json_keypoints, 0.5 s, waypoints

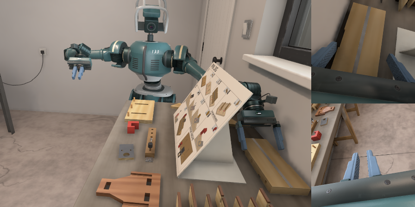R 490 -240 984, 81 29 -51, 34 -94 0, 18. L 694 585 886, 69 22 -69, 26 -96 -4, 110. Base. Camera 1320 368 1240, -90 -22 -37, -25 97 5
{"right": {"points": [393.0, -274.8, 1044.5, 484.1, -222.2, 983.7, 496.8, -257.6, 983.8]}, "left": {"points": [611.1, 558.8, 968.5, 711.0, 522.4, 882.9, 677.0, 647.8, 888.7]}, "base": [0.0, 0.0, 0.000]}

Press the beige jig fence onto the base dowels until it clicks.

{"right": {"points": [393.3, -274.5, 1043.8, 484.3, -221.9, 983.0, 497.0, -257.3, 983.0]}, "left": {"points": [609.8, 564.8, 941.6, 708.9, 522.5, 857.9, 679.2, 649.1, 859.7]}, "base": [0.0, 0.2, -0.001]}
